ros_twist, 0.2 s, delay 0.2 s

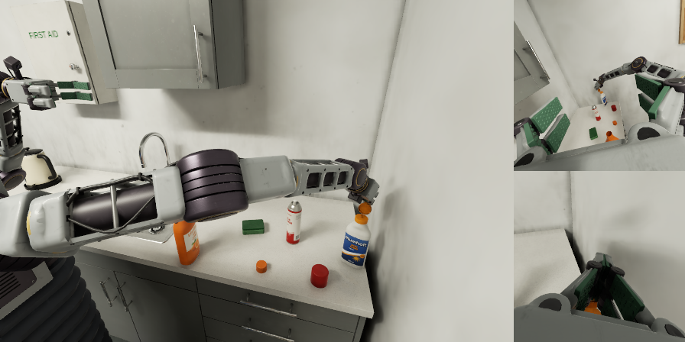R 616 -934 1165, 63 -46 -62, -59 -81 0, 0. L 358 -94 1514, 15 -99 -7, -99 -15 -1, 112. Camera -130 -743 1576, 87 25 -42, 27 -96 -1

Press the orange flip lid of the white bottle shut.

right_twist: {linear: {x: -0.053, y: 0.020, z: 0.024}, angular: {x: 0.00, y: 0.00, z: 0.00}}
right_gripper: {position: 0.000}
left_twist: {linear: {x: 0.000, y: 0.000, z: 0.000}, angular: {x: 0.00, y: 0.00, z: 0.00}}
left_gripper: {position: 0.112}
